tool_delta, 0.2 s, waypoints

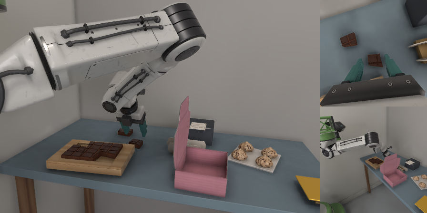R -83 340 901, 14 86 48, 95 1 -30, 61. Camera 402, 1 26 97, 100 -3 0

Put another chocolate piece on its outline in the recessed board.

R500500501500500500500
